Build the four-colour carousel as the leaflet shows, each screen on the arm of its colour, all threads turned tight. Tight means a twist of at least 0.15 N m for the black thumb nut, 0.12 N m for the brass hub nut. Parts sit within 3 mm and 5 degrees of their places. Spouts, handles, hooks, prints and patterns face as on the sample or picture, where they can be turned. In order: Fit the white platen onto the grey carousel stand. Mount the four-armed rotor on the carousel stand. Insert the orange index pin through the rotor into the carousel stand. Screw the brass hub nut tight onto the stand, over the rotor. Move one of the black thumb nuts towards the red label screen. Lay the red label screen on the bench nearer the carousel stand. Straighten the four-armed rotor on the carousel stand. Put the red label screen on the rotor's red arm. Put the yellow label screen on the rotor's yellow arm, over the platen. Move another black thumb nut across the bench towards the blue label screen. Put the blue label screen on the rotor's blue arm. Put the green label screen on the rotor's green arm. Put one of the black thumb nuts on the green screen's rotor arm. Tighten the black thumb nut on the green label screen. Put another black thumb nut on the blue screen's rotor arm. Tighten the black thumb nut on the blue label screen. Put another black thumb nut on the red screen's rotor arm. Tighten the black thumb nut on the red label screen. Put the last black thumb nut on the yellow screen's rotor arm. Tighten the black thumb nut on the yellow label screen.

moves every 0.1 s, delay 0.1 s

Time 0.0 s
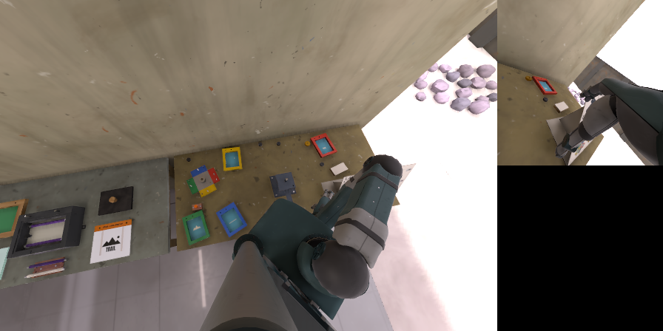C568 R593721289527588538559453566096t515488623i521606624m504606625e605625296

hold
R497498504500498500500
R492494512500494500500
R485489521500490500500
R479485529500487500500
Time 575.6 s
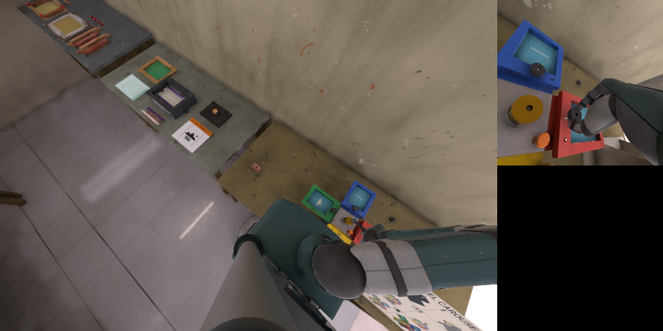C568 R646723249505599488594500533011t515529624i515565625m507545563e631584244

R500506499
R500506500
R500506500
R500505500
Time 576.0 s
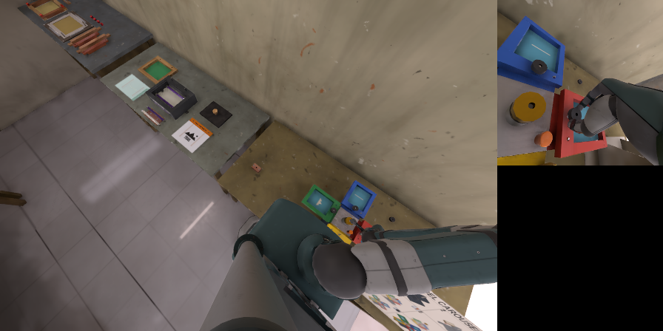C568 R646726249505599487594500533011t515529624i515565625m507545563e632586244

R500503500
hold
hold
R499500499500500503500t501509498i502491498
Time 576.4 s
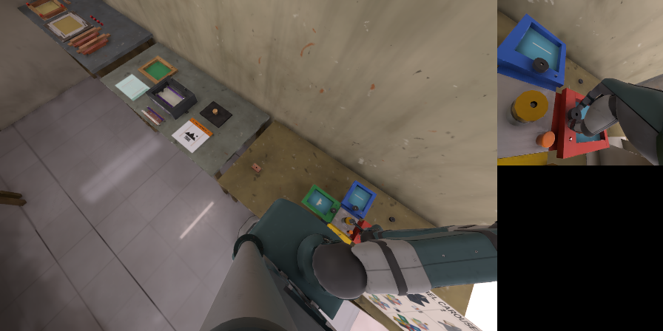C568 R646727249505599487594500533011t515529624i515565625m507545563e632587244

R498499499499500506500t500501500i500498500
R497498498499500507500t500498500i500502500
R497498498499501507500t500496500i500503500
R496498498499501508500t500492500i500506500m500500502
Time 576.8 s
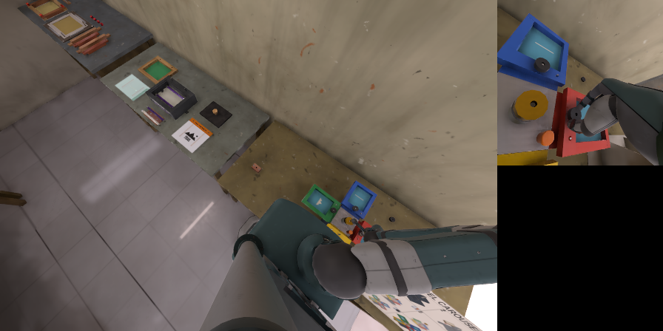C568 R645727248498599486594506533013t515528624i515568626m507545563e631585244

R497498498499500508500t500489500i501510499m500499506
R497498498499500507500i501508499
R497499499499500506500i501506499m499500506
R499499499499500504500i500501500m499500506
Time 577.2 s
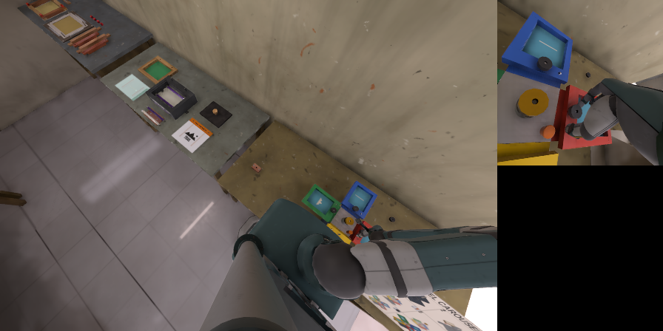C568 R643726247487598485593517532027t515519624i516578625m507544568e630581243

Ri499498500
R500500500m500500503
hold
Ri500497500m500500501
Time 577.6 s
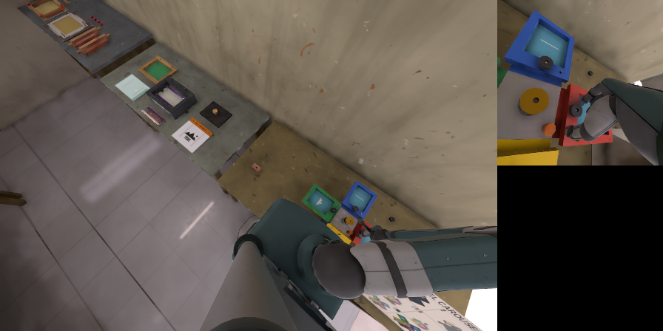C568 R643726247484597484593521532030t515517624i515579625m506544574e630580243

hold
R500500497500501500500i500497500
R502499491500503500500i500497500
R504499493
R507499504500499500500i500497500
R507500511i500499500
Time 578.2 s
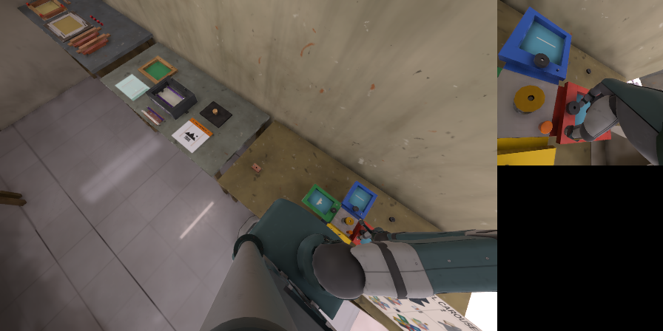C568 R644726245483597485593521530029t515517624i515577625m506544574e630580242

R504500507500498500500i500501500
R500500502
hold
hold
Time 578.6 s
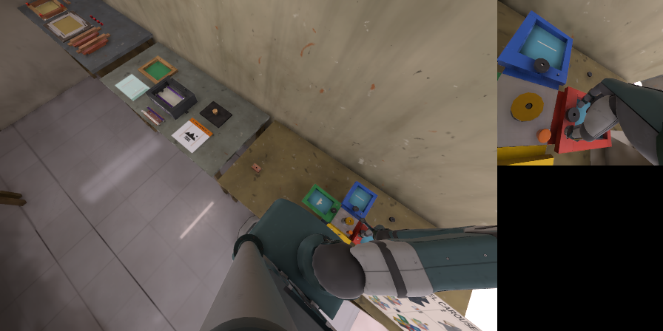C568 R646726248484597484592521532029t515516624i515577625m506544574e630580243

hold
hold
R500500500
hold
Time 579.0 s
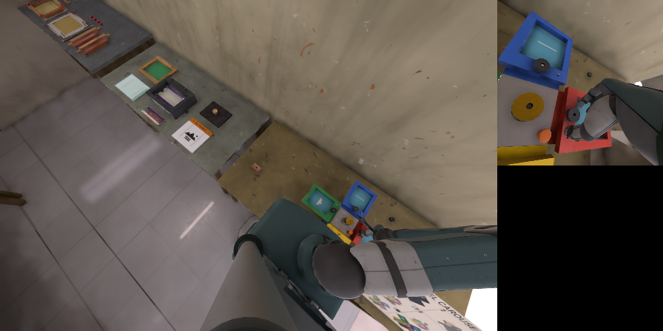C568 R646726248484597484592521532029t515516624i515577625m506544574e630580243

R500500501
hold
hold
R490500506500498500500
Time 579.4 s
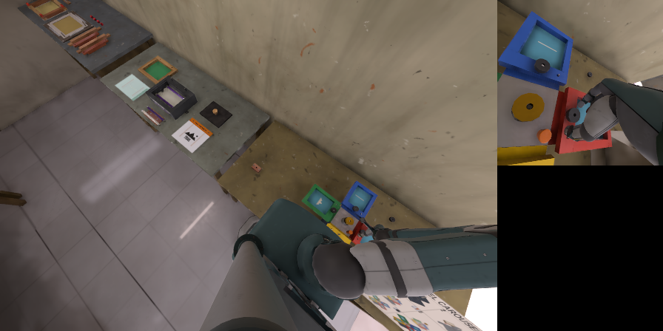C568 R646726248484597484592521532029t515516624i515577625m506544574e630580244

R483500508500497500500
R491500492500502500500
R505500476500508500500
R511500487500504500500
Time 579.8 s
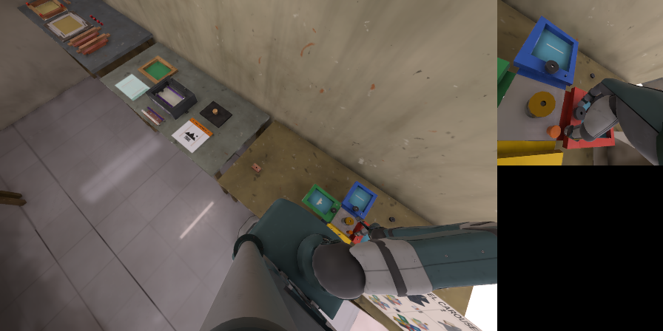C568 R642725248484597484592520533030t515516624i515579625m506544574e630580244

R509500508500497500500i500496500
R496500519500494500500i500499500
R486500515500496500500
R493500492500502500500
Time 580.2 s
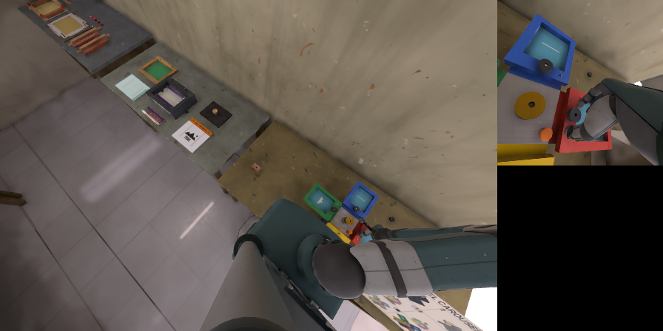C568 R644726249484597484592520533029t515517624i515577625m506544574e630580245

R505500474500508500500
R511500487500504500500
R508500509500497500500i500497500
R496500520500494500500
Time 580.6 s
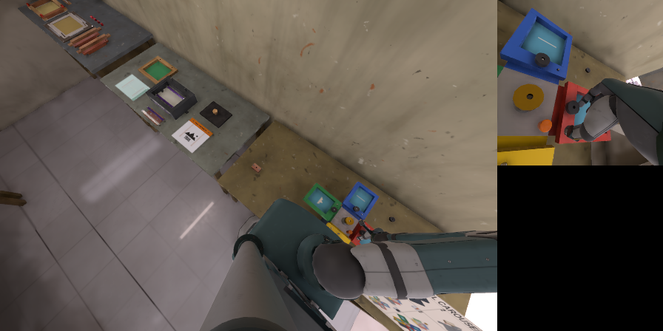C568 R644726246483598485594520529029t515517624i515578625m506544574e630580242

R486500514500495500500
R493500491500502500500
R506500475500508500500
R511500488500505500500
